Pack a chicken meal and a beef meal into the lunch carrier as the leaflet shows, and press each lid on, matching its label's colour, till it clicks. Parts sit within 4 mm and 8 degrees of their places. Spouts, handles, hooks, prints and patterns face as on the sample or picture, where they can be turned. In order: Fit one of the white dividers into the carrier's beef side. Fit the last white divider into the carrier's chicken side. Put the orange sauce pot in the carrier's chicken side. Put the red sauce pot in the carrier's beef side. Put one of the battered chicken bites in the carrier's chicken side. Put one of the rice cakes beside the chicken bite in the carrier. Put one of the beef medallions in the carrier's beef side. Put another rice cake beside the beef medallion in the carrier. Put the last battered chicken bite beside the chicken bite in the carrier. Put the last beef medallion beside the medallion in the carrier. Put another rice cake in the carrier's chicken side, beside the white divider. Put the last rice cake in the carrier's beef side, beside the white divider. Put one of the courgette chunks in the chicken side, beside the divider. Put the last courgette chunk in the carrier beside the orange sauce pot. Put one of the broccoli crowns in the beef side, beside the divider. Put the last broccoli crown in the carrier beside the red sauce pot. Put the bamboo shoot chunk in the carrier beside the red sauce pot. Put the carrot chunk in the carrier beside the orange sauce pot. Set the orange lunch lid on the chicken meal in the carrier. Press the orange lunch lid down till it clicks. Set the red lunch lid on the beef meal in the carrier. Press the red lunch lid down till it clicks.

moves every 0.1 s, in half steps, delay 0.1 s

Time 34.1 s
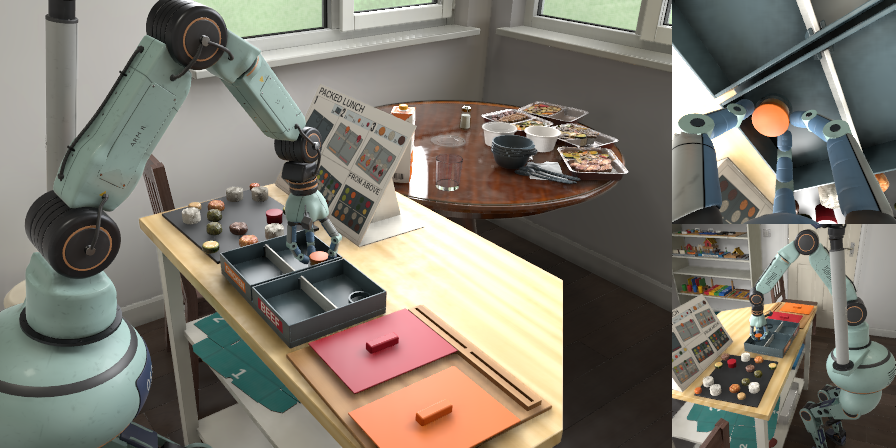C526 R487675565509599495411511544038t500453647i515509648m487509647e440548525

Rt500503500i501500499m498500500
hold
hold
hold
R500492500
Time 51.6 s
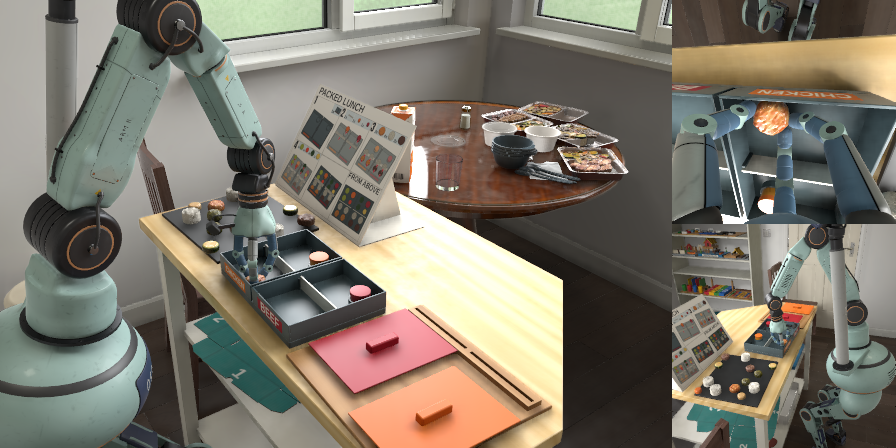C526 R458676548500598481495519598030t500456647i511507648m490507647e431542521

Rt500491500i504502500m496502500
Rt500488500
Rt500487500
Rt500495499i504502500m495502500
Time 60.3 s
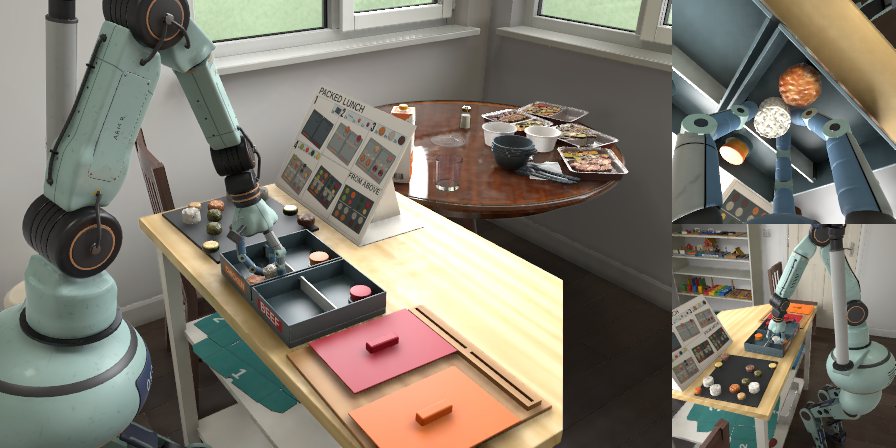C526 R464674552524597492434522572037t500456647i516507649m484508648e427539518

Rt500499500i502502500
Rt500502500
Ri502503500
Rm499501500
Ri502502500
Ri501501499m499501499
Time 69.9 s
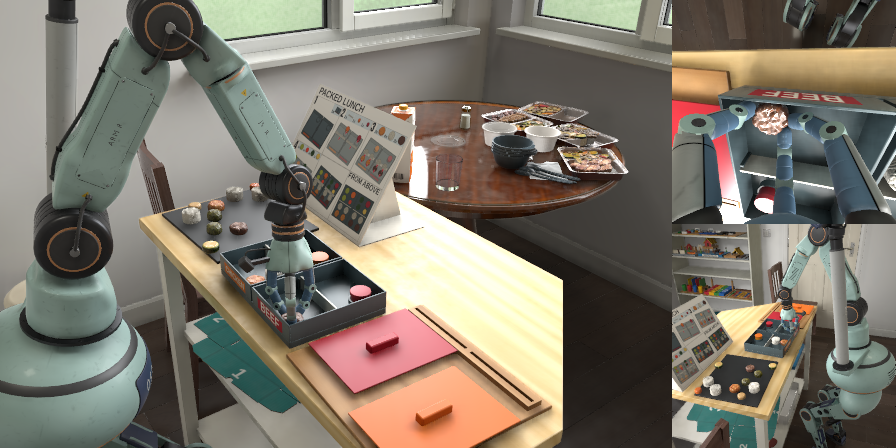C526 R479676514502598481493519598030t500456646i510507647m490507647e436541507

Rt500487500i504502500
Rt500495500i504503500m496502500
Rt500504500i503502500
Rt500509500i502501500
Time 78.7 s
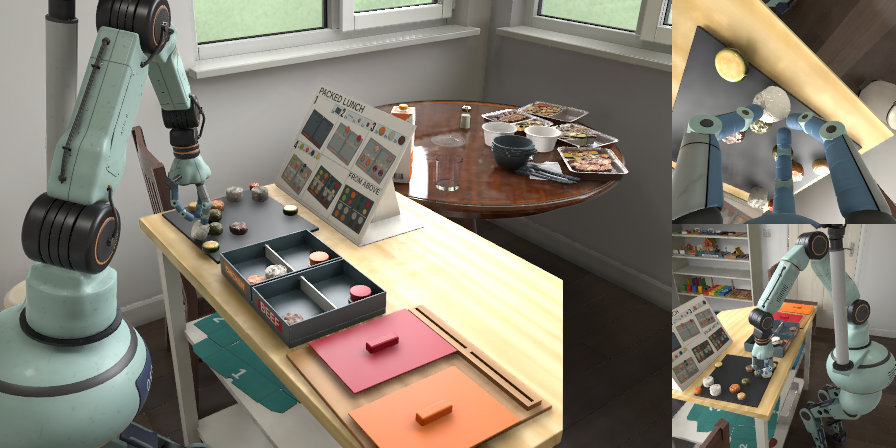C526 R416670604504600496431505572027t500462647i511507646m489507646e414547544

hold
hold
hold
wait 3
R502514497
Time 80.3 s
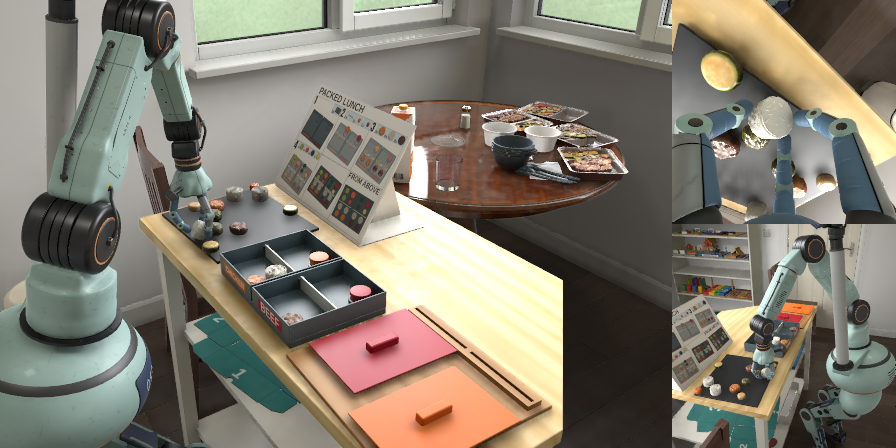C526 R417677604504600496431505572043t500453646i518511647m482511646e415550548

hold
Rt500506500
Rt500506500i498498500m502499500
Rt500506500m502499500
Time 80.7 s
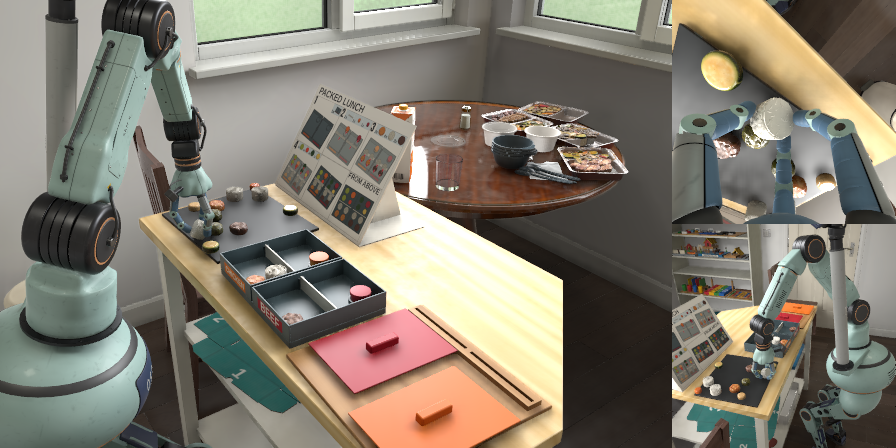C526 R417677604504600496431505572038t500457647i517511647m484509646e415550547

Ri499497500m502499500
Ri499496500m502499500
Ri499495500m502498500
hold
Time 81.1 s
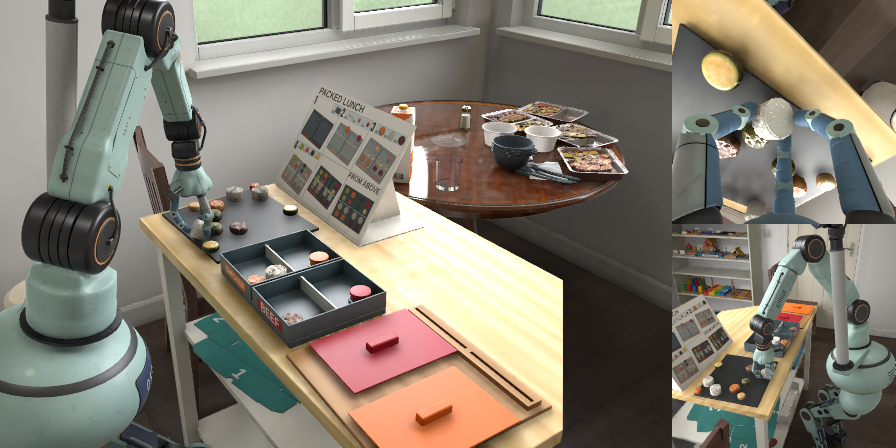C526 R417677604504600496431505572037t500459647i517511648m485509647e415550547

hold
hold
R501498498
R501494498
R500488500
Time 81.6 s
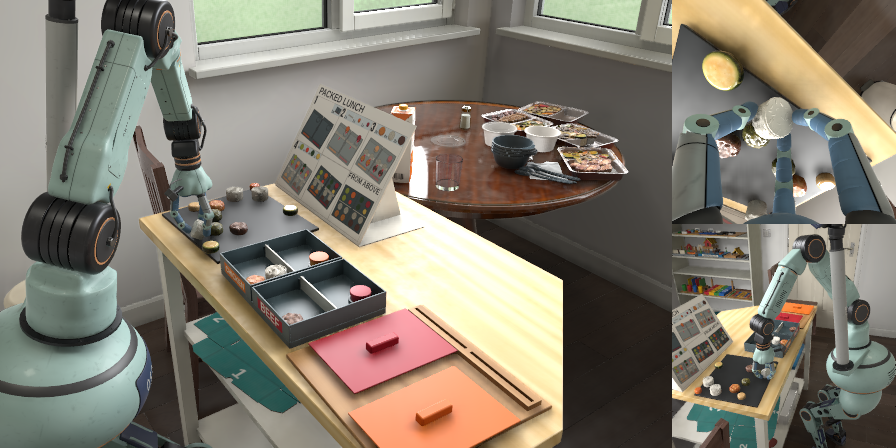C526 R417676603504600496431505572036t500459647i518509649m485509647e415549547

R500484500
R500482500
R500486500
R500492500
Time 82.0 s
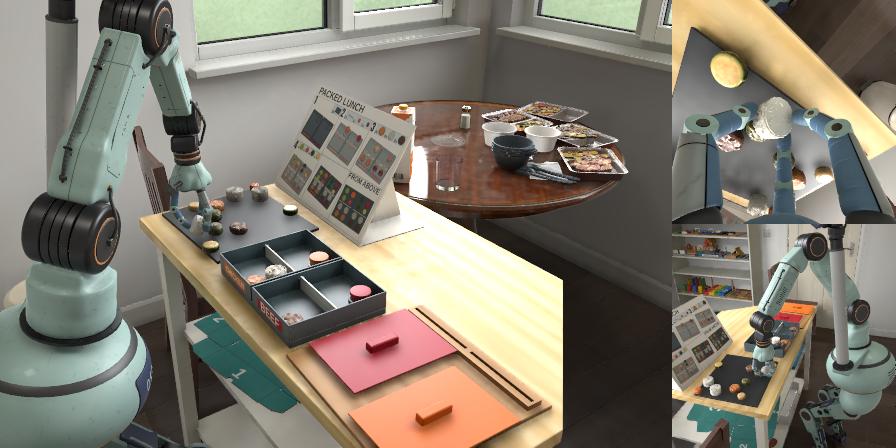C526 R417673603504600496431505572035t500459647i518509649m486509647e415548545

hold
hold
hold
R500488500
R502476501501504498500
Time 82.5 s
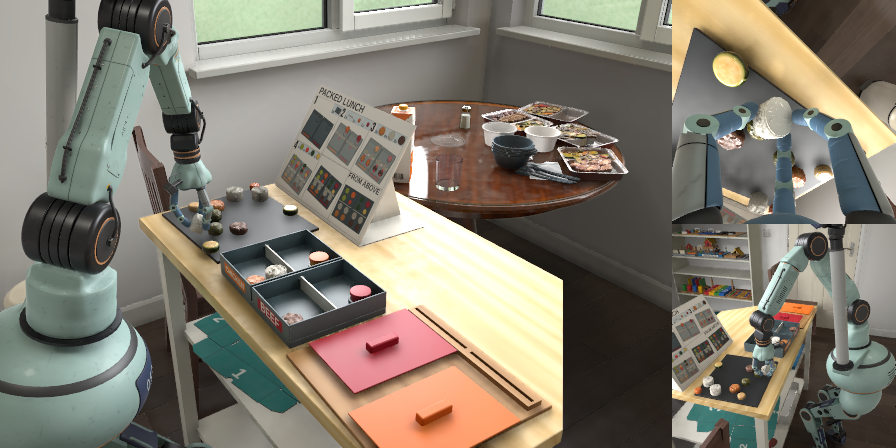C526 R417672603504600496431505572035t500459647i517509649m486508647e414548545

R516470508502514494500
R537472517502522489500
R558482525503530485500
R569494533505536482500
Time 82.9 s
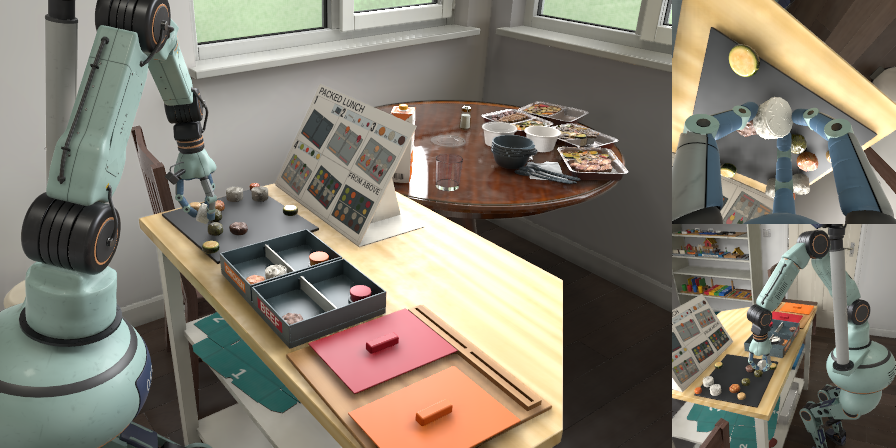C526 R422666606509600497441508580035t500460647i517509649m486508647e414546542

R573500535507538481500
R574500533509540479500
R575500534511540479500
R574504533511540479500
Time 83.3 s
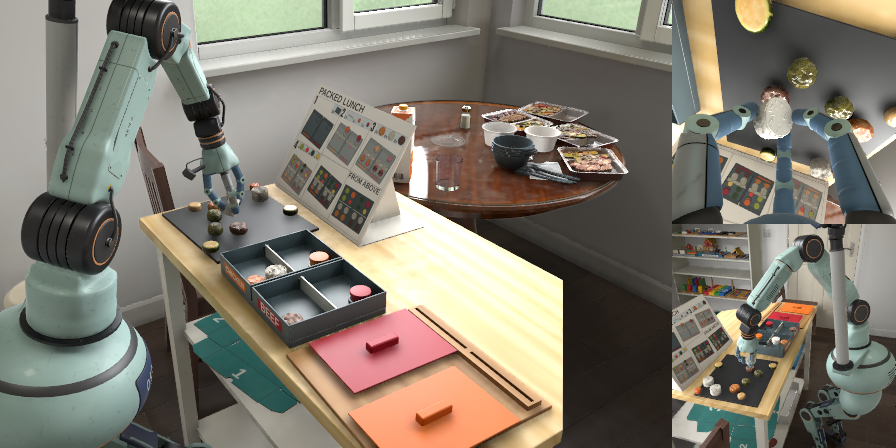C526 R439666613522597497469510594035t500460647i517509649m486508647e417550547

R574510533512538482500
R568516532512534482500
R551526524513528484500
R531534515510522488500
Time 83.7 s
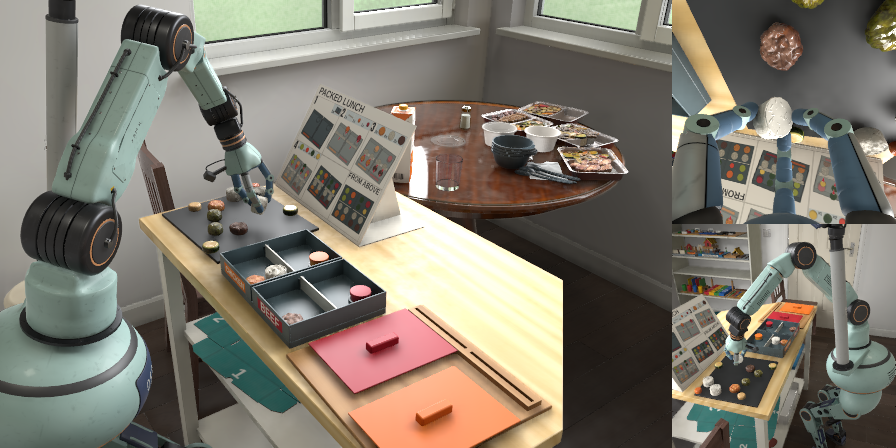C526 R455668621535594498497504600035t500460647i517509649m486508647e421556553

R515532507505512492500
R505524503502504497500
R500516500
R498508499
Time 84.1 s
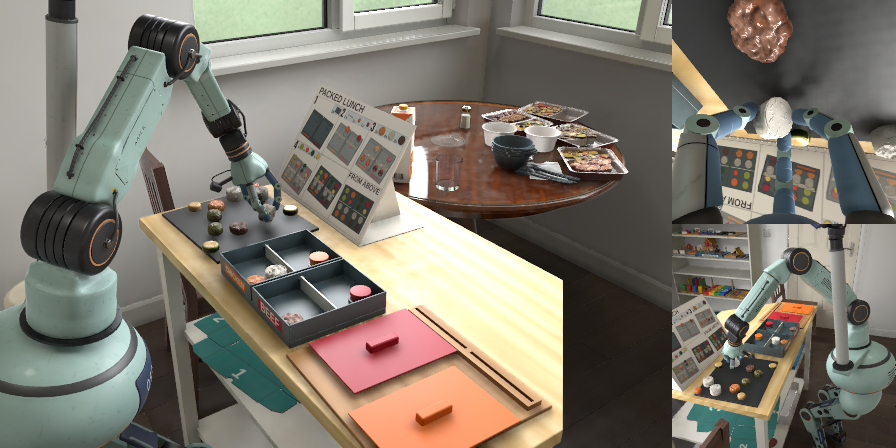C526 R458674622539592498505500600035t500460647i517509649m486508647e422561557

R498504499
hold
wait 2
R503502499
R503504499
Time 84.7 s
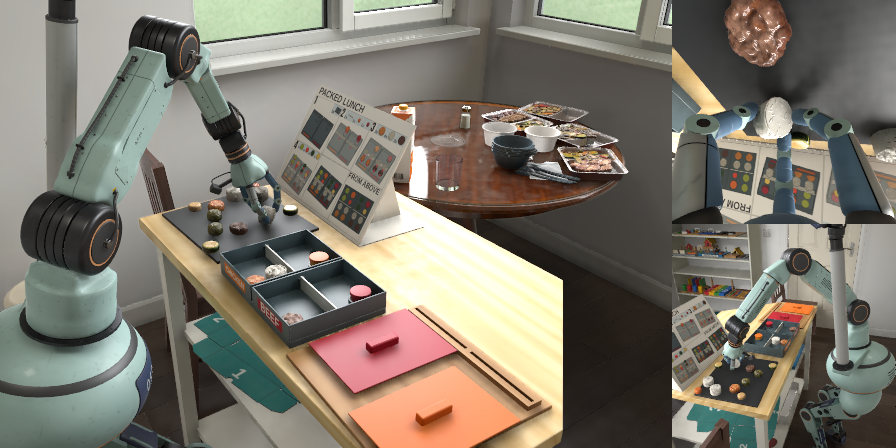C526 R458675622539592499505500600035t500460647i517509649m486508647e422561557

hold
hold
Rt500492501i502501500m498501500
Rt500491501
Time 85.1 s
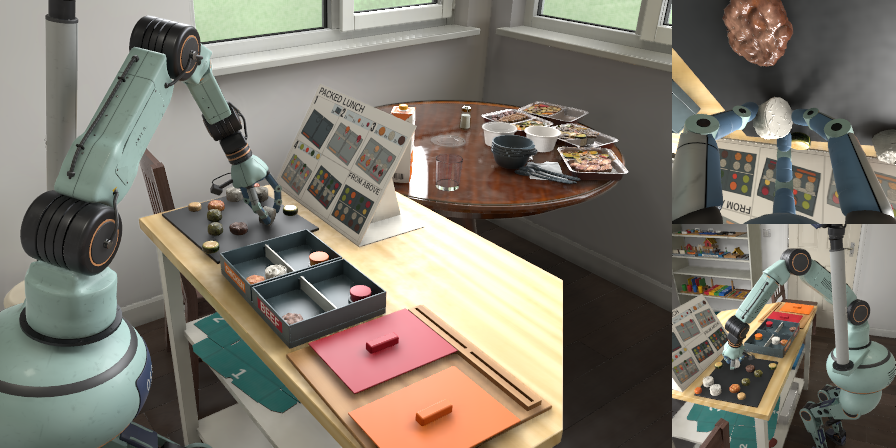C526 R458676622539592499505500600035t500460647i517509649m486508647e423562557

Rt500491501
Rt500493500i502502500m498501500
Rt500495499m498501500
Ri502502500m498501500
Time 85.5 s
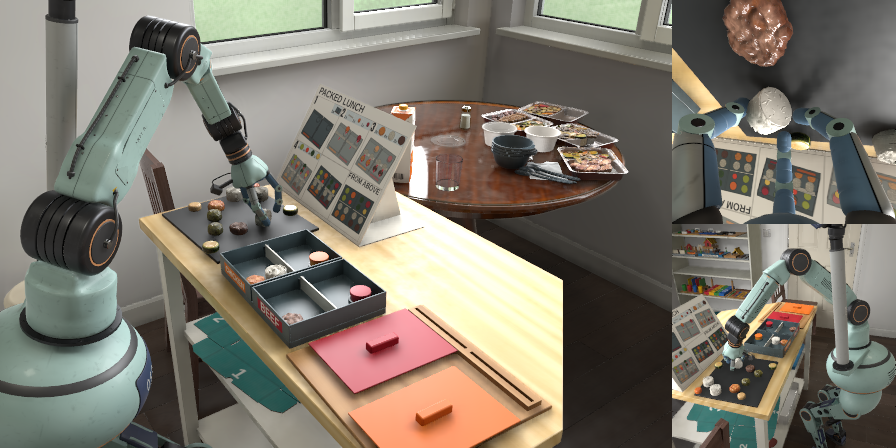C526 R458676622539592499505500600045t500449648i519510648m484509647e423562557

Rt500498499i502502500m498501500
Rm498501499
Ri502502499m498501499
Rm498501500
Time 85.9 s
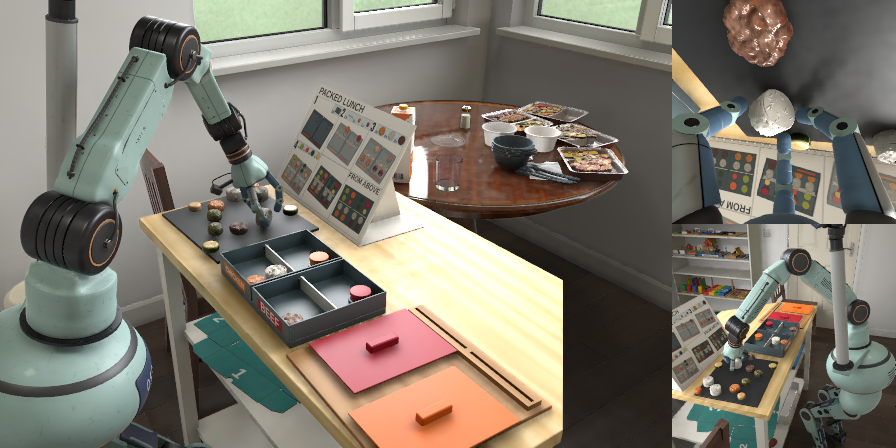C526 R458676622539592499505500600051t500446647i521512648m482511647e423562557

Ri502501500m497502500
Ri501501499m497502500
hold
Ri500500499m498501500
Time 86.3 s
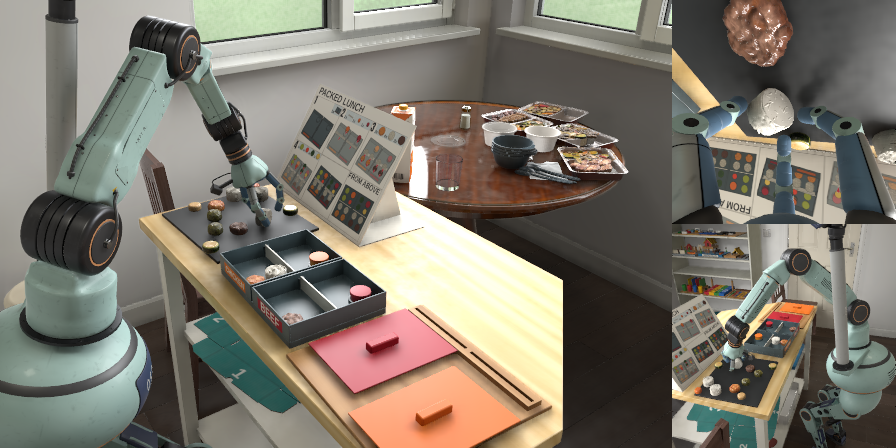C526 R458676622539592499505500600054t500446647i523513648m479512647e423562557

hold
R500494500
R498488499
R497484498
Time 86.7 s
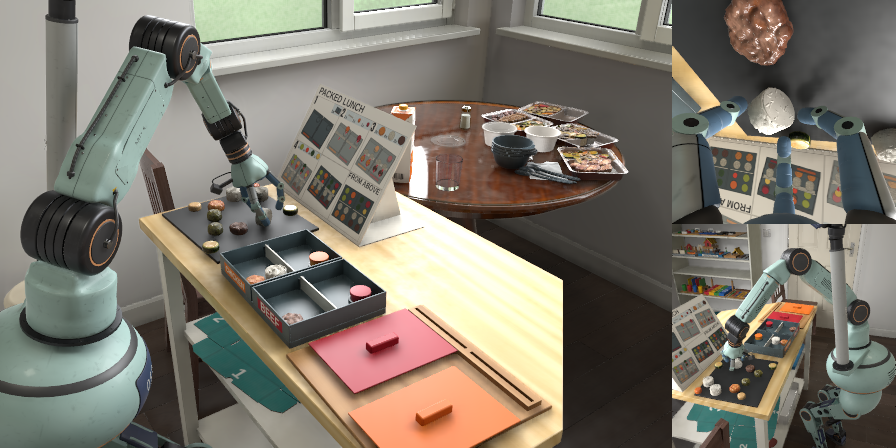C526 R458675622539592499505500600056t500446647i523513647m477513647e422561557

R496480500
R498478499504504512500
R501480498510508525500
R505486496514510538500
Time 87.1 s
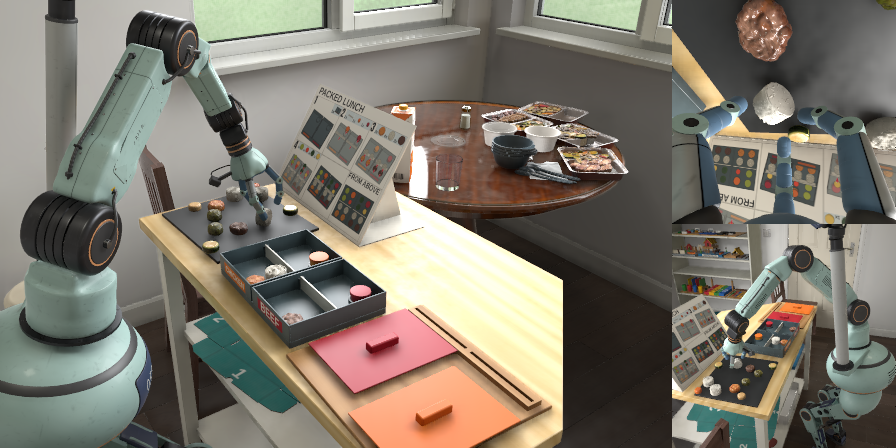C526 R457671622533594500507498600056t500446647i523513647m477513647e422559555

R507492497514512545500
R510494499515514550500
R510496499515516555500
R510498499514516556500
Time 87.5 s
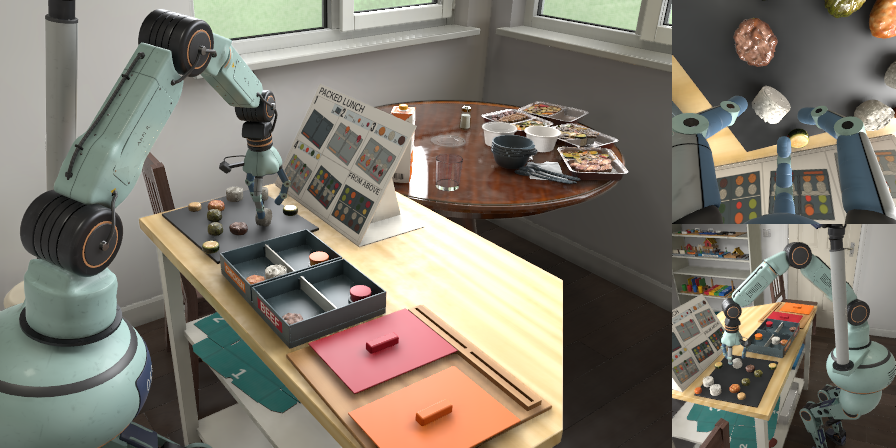C526 R457669621500600509519491598056t500446647i523513647m477513647e430558549

R510500499514516556500
R508502498512514555500
R507502497509512553500
R506502499506510547500
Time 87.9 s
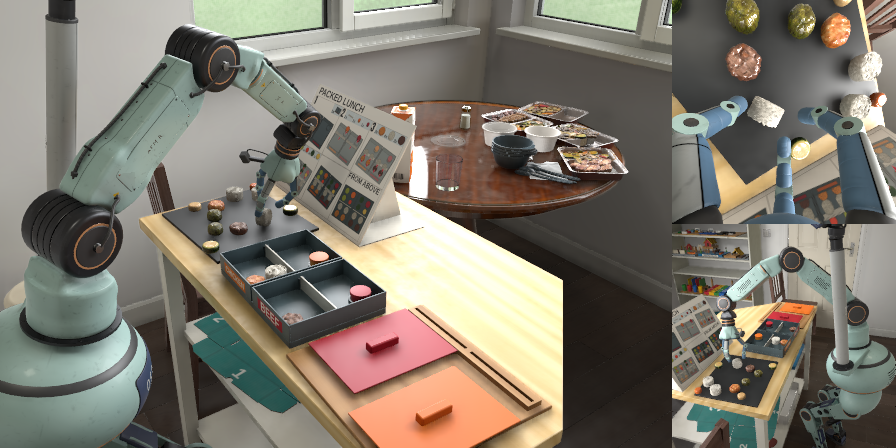C526 R458669621461590519533494594056t500446647i523513647m477513647e441564548

R503502499505508537500
R501502498503506521500
hold
R498500499499500502500
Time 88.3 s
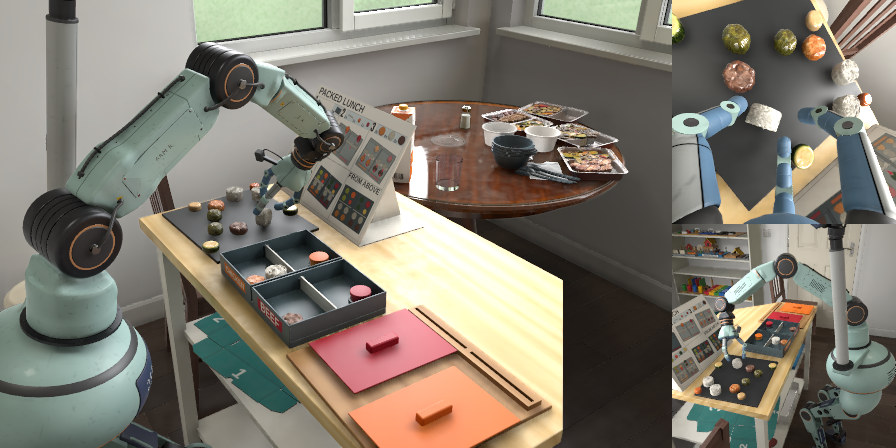C526 R458669621444579524539500592056t500446647i523513647m477513647e449572548

hold
hold
R499510502500492500500
R498518503500486500500
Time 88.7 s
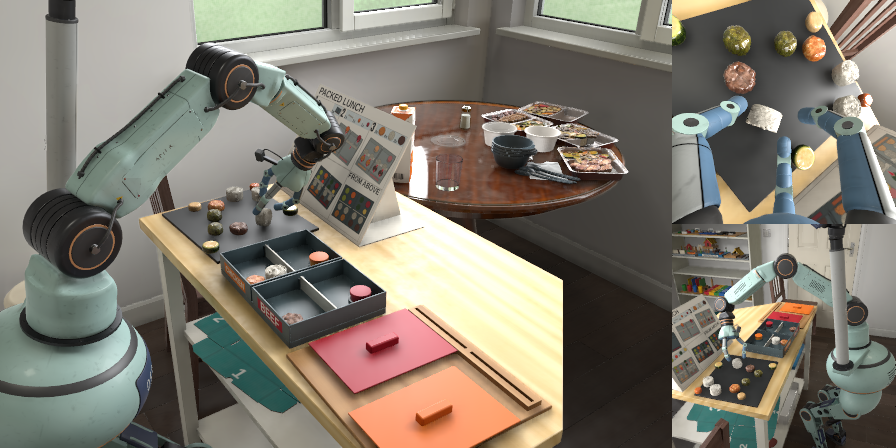C526 R458669621443579523538500592056t500446647i523513647m477513647e449572548

R498524503500490500500
R500524500
R500520500
R500514500
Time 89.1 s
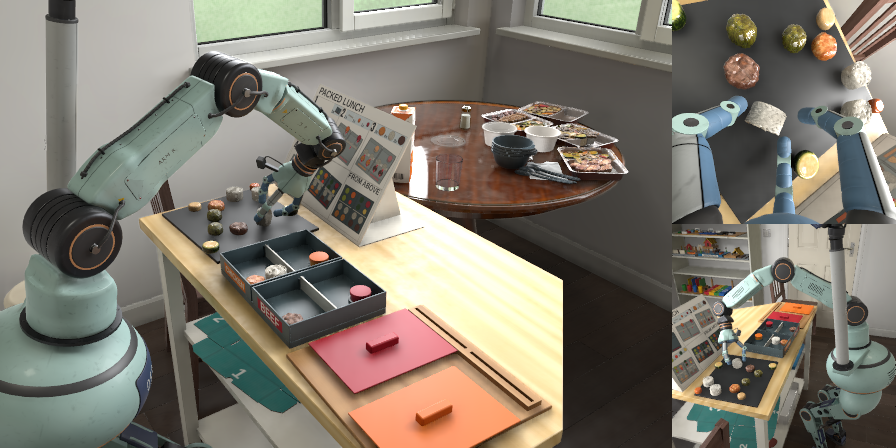C526 R458674621442579520533500595056t500446647i523513647m477513647e450576551

R500510500
R500506500
hold
hold
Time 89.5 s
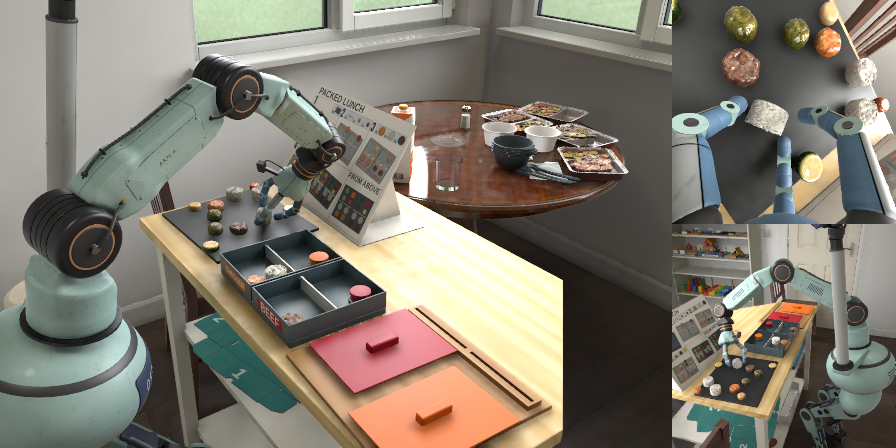C526 R458676622442579520533500594056t500446647i523513647m477513647e450578551

Rt500509500i498499501m502499501
hold
Rt500509500
Rt500508500i498499501m502499501
Ri498499501m502499501
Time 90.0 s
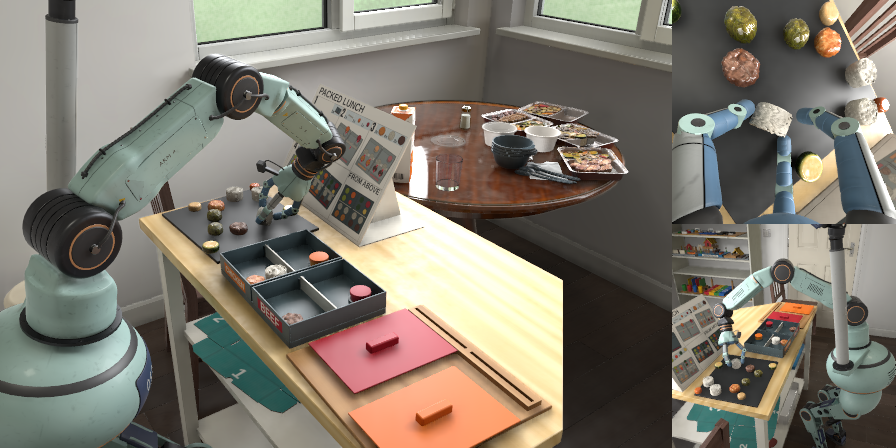C526 R458675622442579520533500594047t500455647i521512648m479512648e450578551

hold
Ri498499500m502499500
Rt500502499i498499500m502498500
Ri498499500
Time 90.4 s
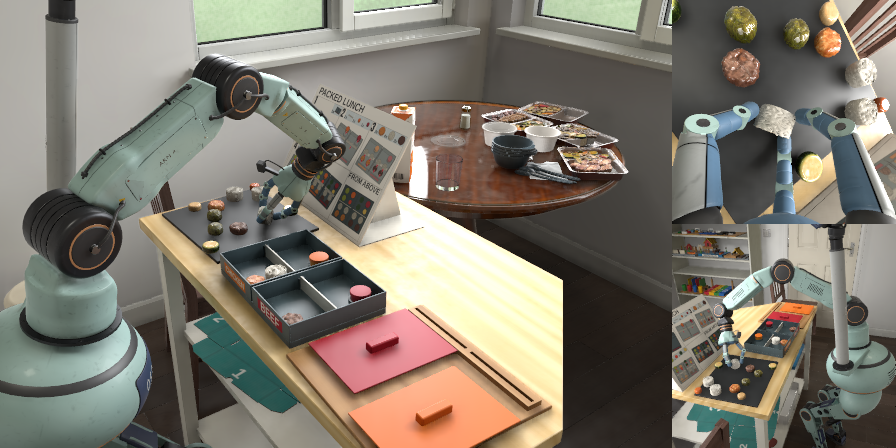C526 R458675622442579520533500594042t500459647i519511649m480512649e450578551

Rt500503499
Rt500503499i498498500m502498500
Rt500504499
Rt500503500i498498500
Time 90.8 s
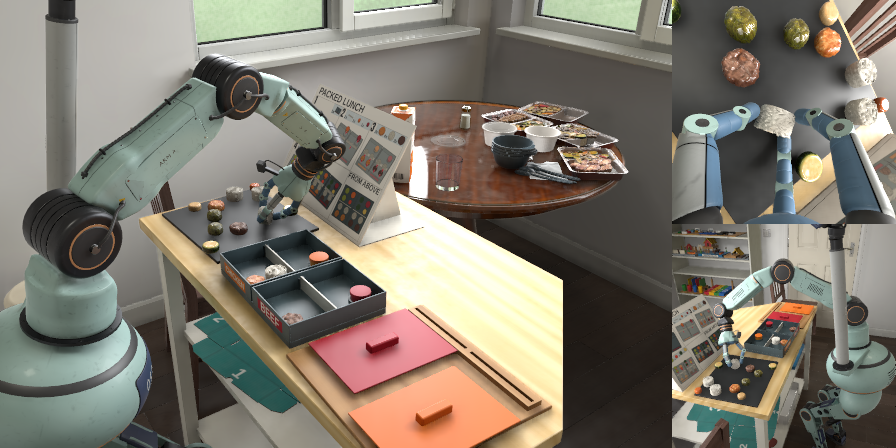C526 R458675622442579520533500594040t500461646i519511649m480512649e450578551

hold
Rt500502501
R500498500
R500496500
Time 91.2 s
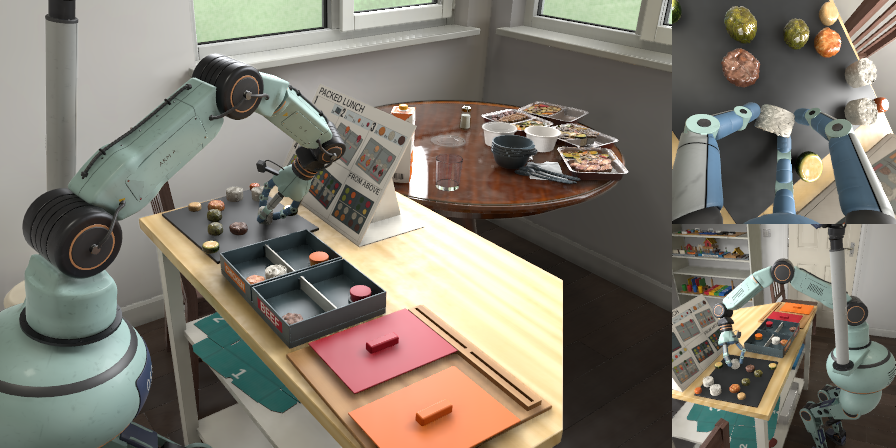C526 R458675622442579520533500594039t500461647i519511650m481511649e450578551

R500494500
R500490500
R500488500
R500488500
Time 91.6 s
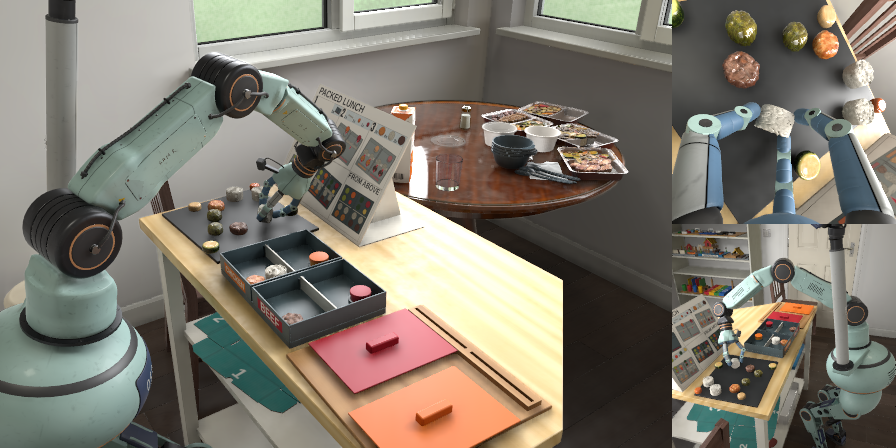C526 R458674621442579520533500594039t500461647i518511650m481511649e450577551

hold
hold
hold
R498496499498498484500
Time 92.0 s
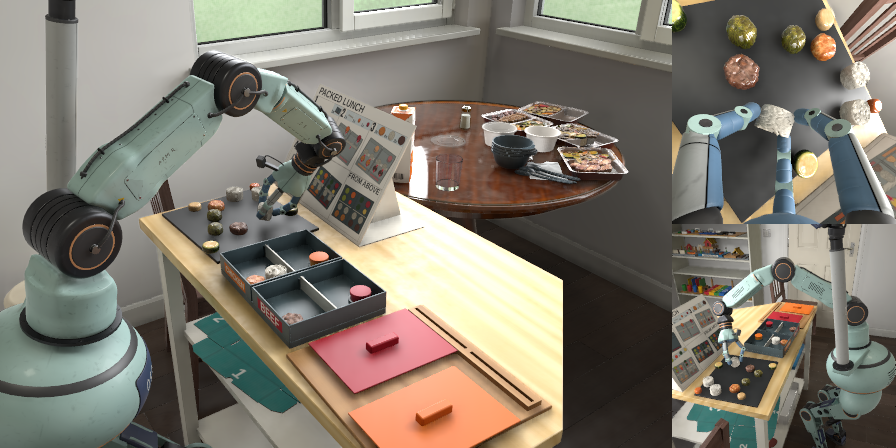C526 R458673621442579520533500594039t500461647i518511650m481511649e450576551

R496492500497496467500
R494490498493496455500
R492494497490496449500
R491496499489494443500
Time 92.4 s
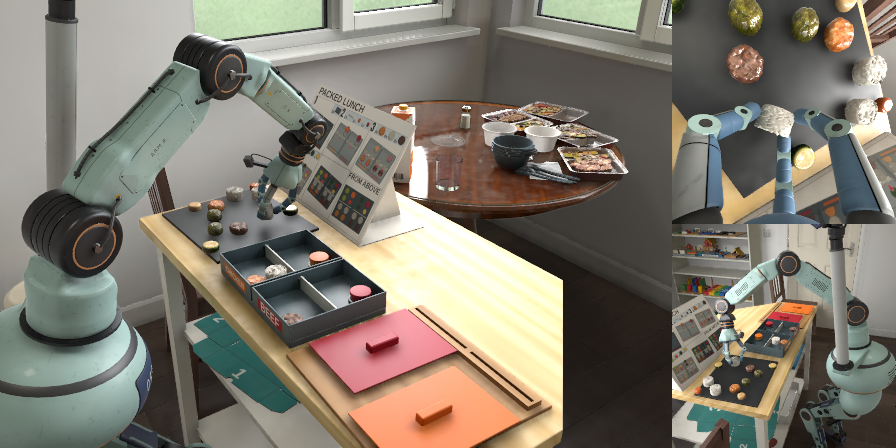C526 R458672621464592516530495595039t500461647i518511649m481511649e444568549

R491498499488492437500
R491500499486492436500
R491504499485494438500
R491508499487494442500
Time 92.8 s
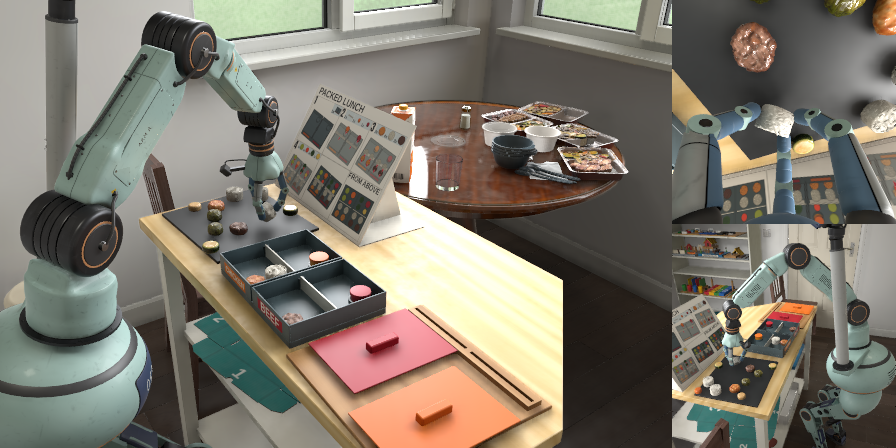C526 R457672620508600506521492598039t500461647i518510649m481511649e431559550

R491512499487494446500
R493512500487496451500t500499499
R496514500488496459500t500498499
R500512500494498477500t500497499
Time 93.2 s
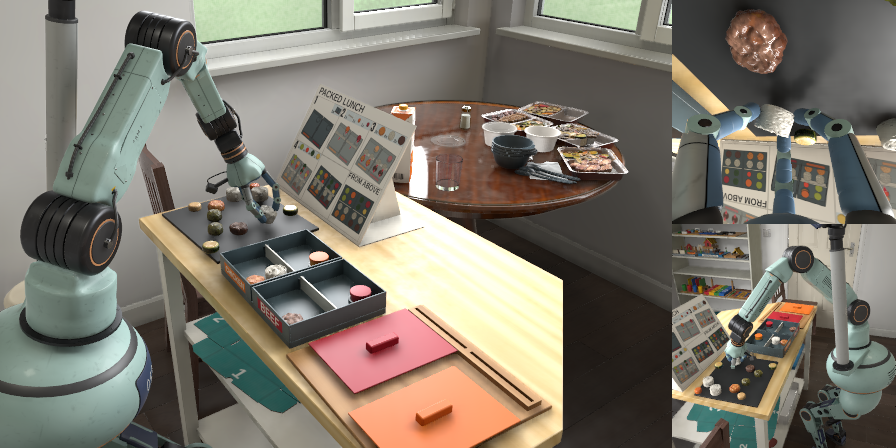C526 R457674620544590499514494599039t500460647i518510649m481511649e421559556

R501512498t500498499m501498500
R501508498t500501500
R500508500
R500504500t500503501
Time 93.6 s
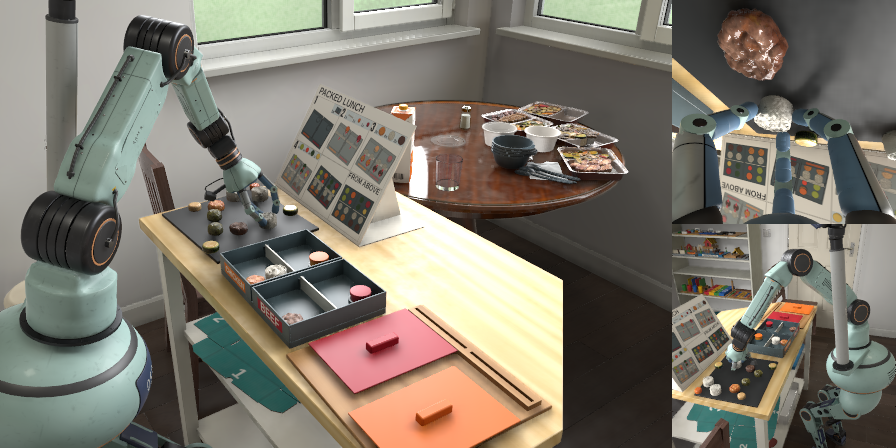C526 R457676620550586497513495599038t500459646i517510649m482509649e419562559

Rt500504500i499499500
R500500500t500497501i500499500m498503500
Rt500493500
Rt500493500
Rt500494499i500501499m498502499
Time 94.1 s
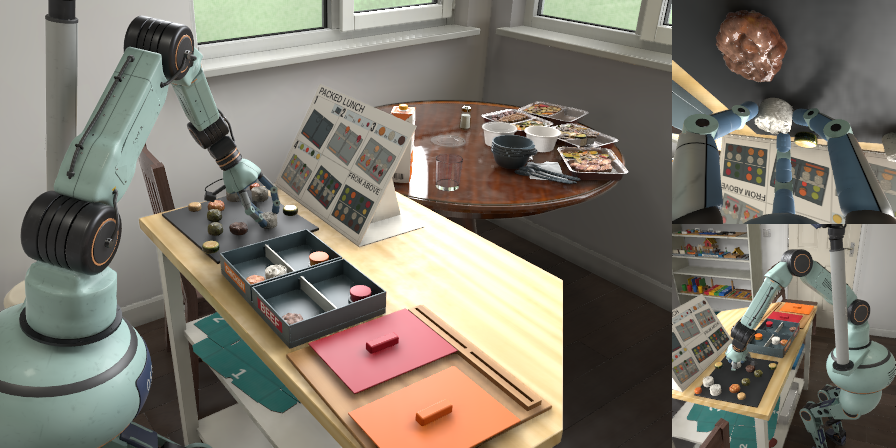C526 R457676620550586497513496599041t500457647i517509649m481511649e419562559

Rt500498500i502502500m498501500
Ri502502500m498501500
Rt500501500i502501500m499500499
Ri502501500
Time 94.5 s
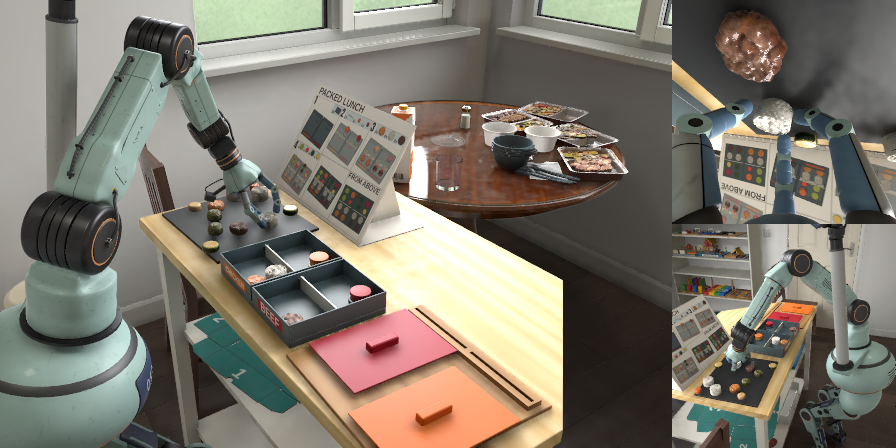C526 R457676620550587497513496599047t500452647i519511649m479512649e419562559

Ri502501500
Ri502501500m501500499
Rm501499499
Ri501501499
hold
Ri500500499
R500490500i499499499
R500474500
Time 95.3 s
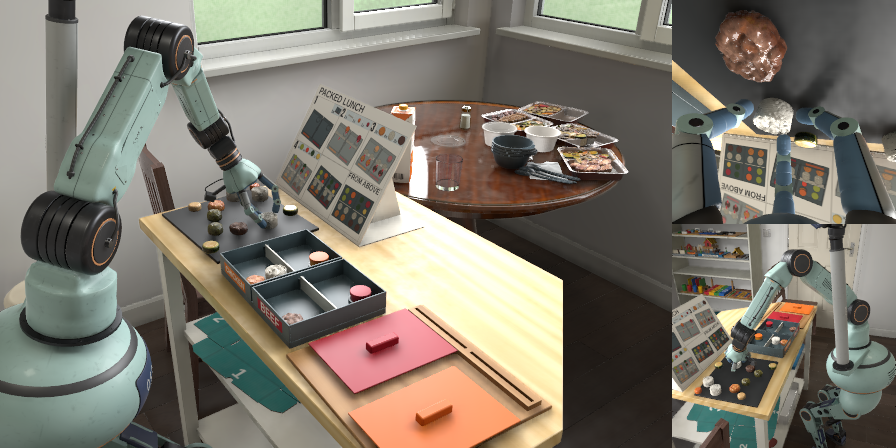C526 R457676620550587497513496599047t500453647i521512648m480511647e419562559

R500460500496494507500i499499499
R502452501492486516500
R504448500490478527500
R507448500486468536500
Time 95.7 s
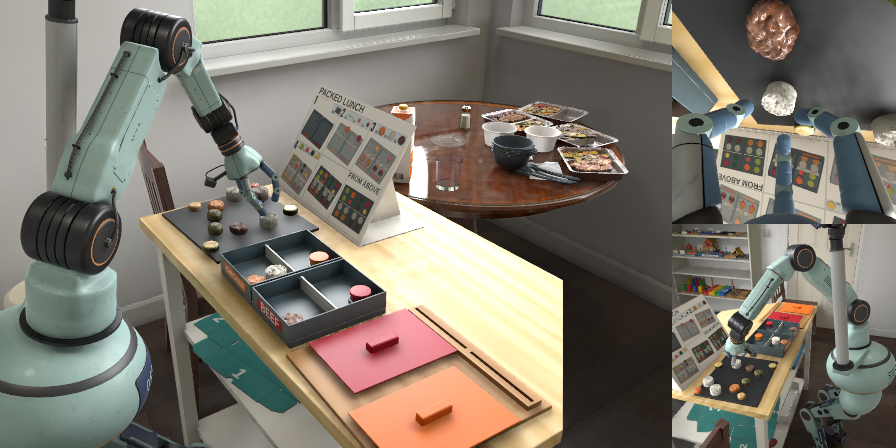C526 R457667620543590497506500600046t500453647i520511647m480511647e420558555

R509478501486462541500
R508522503487460542500
R507540504491462540500
R503534502495468533500
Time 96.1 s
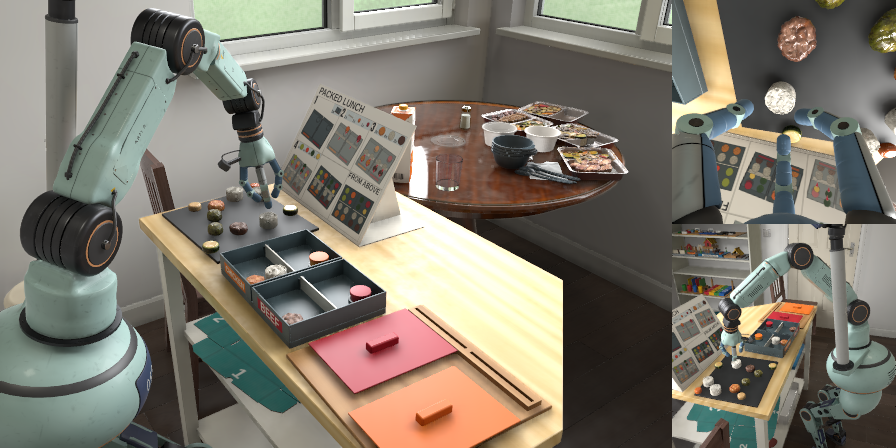C526 R457666620515599495477508597046t500453647i520511647m480511647e426557552

R503520499498478522500
R501508498
hold
hold
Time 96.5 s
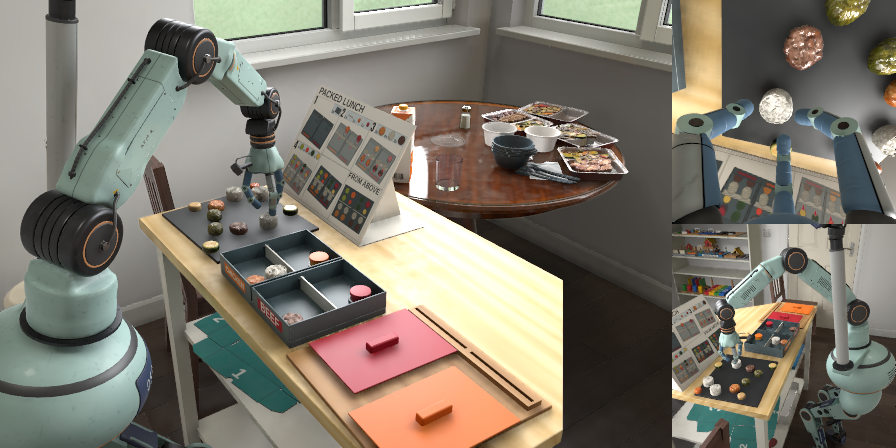C526 R457670620502600495464505593046t500453647i520511647m480511647e431562554

R497512501
R496526500
R498528499
R498524499
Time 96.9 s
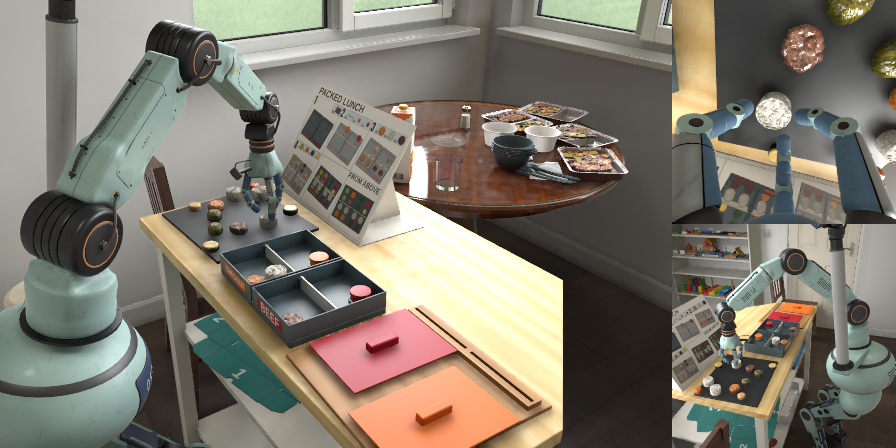C526 R457673620502600495464505593046t500453647i520511647m480511647e431563554

R498518499
R500510500
hold
R500502500
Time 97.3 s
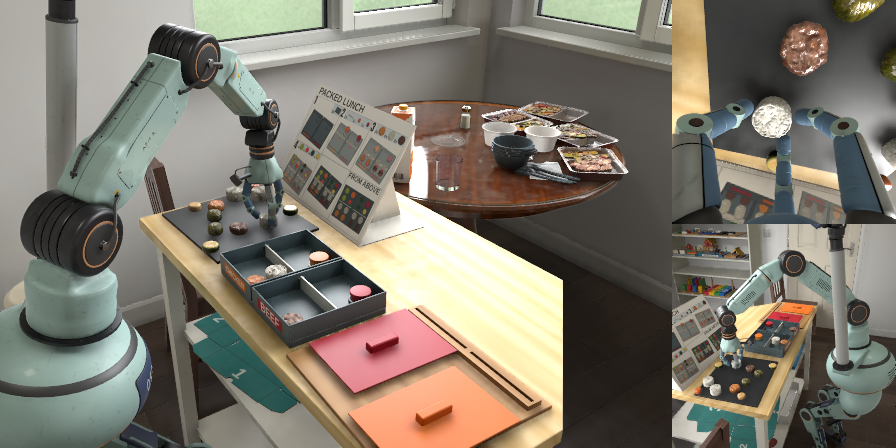C526 R457677620502600495464505593046t500453647i520511647m480511647e431565556

hold
R500500500
Rt500507500i497499501m503499501
hold
Rt500507500
Rt500506500i496498499m504498499
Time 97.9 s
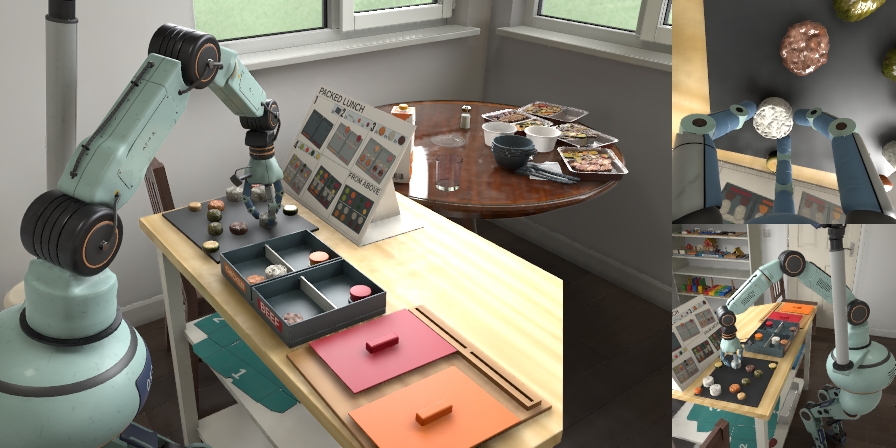C526 R457677620502600495464505593041t500458647i518511648m481511648e431565556

Rt500506500i496497499m504497499
Rm505497498
Ri496496498m505496498
Ri496495498
Rm505495498
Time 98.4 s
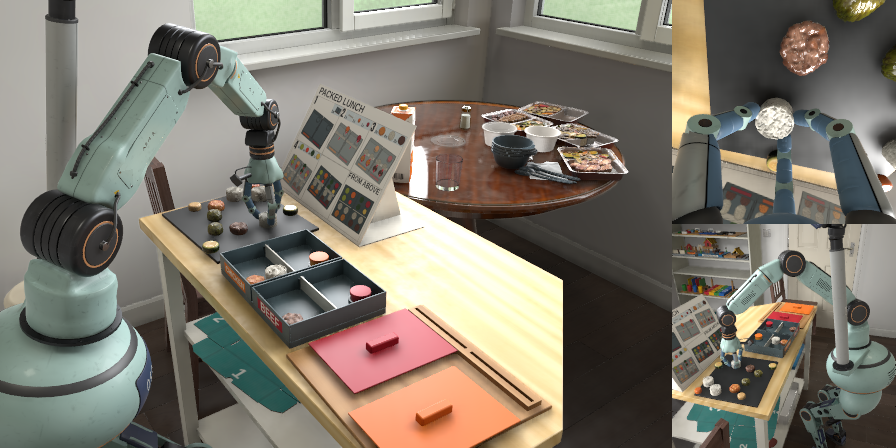C526 R457677620502600495464505593037t500461647i517510648m483510648e431565556

hold
hold
R500486500
R501470498
R502448494500496500500
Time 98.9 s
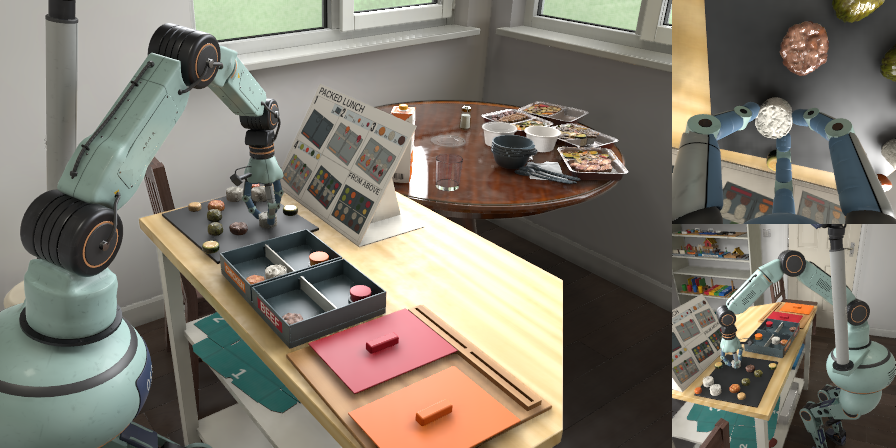C526 R457676620502600495464505593034t500461647i517508648m484508648e431564555

R504432483497492501500
R513432451497488501500
R524448418496486502500
R530470398494484501500
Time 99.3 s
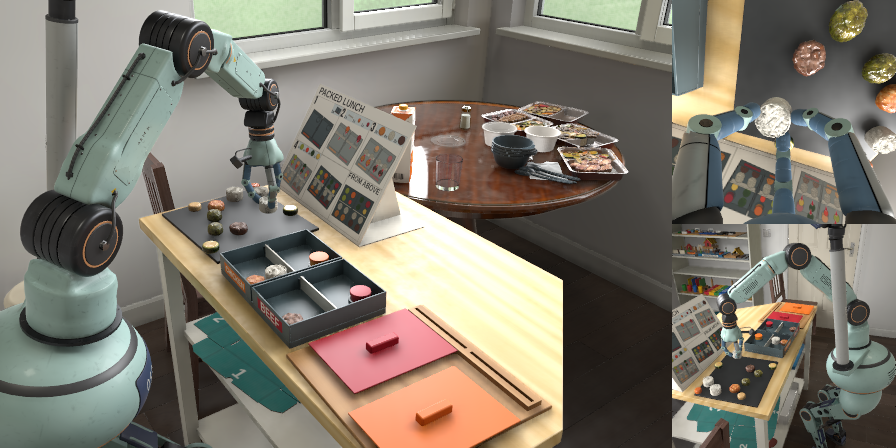C526 R458663615502600494459506591034t500461647i517508648m484508647e430557548

R533490390494482501500
R534500389494480501500
R534500389493480500500
R533500386492478502500
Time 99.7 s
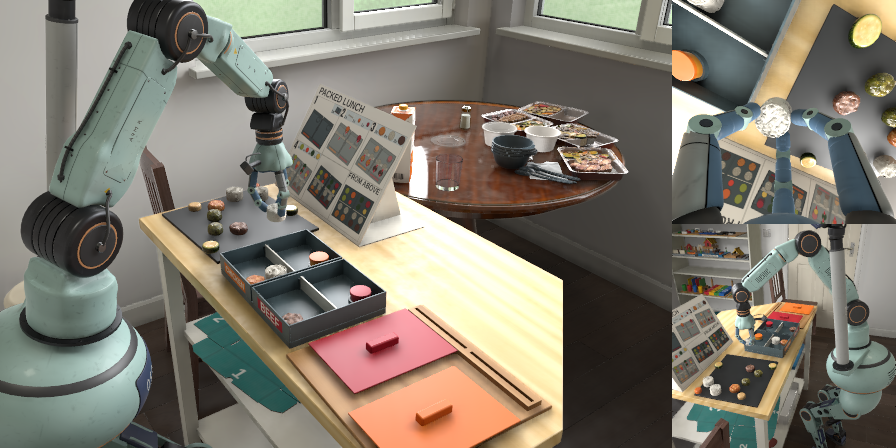C526 R465659592502600492447508584033t500462647i517508647m484508647e430547534

R532500387492478502500
R535500387492478502500
R534500389492478502500
R532500387493478503500
